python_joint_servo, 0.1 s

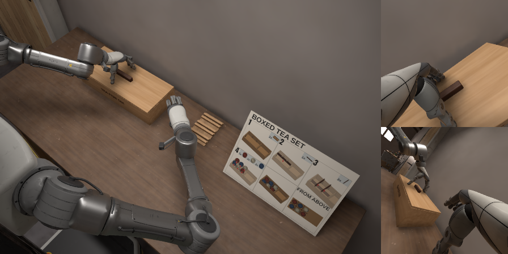R joints 33 51 -61 98 -26 -1 81, 634 -98 148, 37 45 -81, 52 62 59, 104, tips 9 -11 133, 25 112 135, 6 113 135, -12 113 131. L joints 49 57 -72 103 29 -53 75, 692 248 116, 3 -5 -100, -100 4 -3, 104, tips 9 10 133, 25 -112 135, 6 -113 135, -12 -113 132. Torso joints 817. Base. Camera 32 -694 1300, 43 36 -83, 62 -78 -2
right.servo_j([0.567, 0.889, -1.068, 1.704, -0.449, -0.016, 1.414])
right.gripper.move(0.104)
right.move_thumb(0.009, -0.011, 0.133)
right.move_index(0.025, 0.112, 0.135)
right.move_middle(0.006, 0.113, 0.135)
right.move_ring(-0.012, 0.113, 0.131)
left.servo_j([0.862, 0.993, -1.261, 1.792, 0.505, -0.919, 1.304])
left.gripper.move(0.104)
left.move_thumb(0.009, 0.010, 0.133)
left.move_index(0.025, -0.112, 0.135)
left.move_middle(0.006, -0.113, 0.135)
left.move_ring(-0.012, -0.113, 0.132)
torso.move(0.817)
base.move(0.000, 0.000, 0.000)

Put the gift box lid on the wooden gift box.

right.servo_j([0.567, 0.891, -1.068, 1.706, -0.449, -0.016, 1.414])
right.move_ring(-0.011, 0.113, 0.131)
left.servo_j([0.865, 0.998, -1.259, 1.800, 0.511, -0.923, 1.303])
left.move_thumb(0.009, 0.009, 0.133)
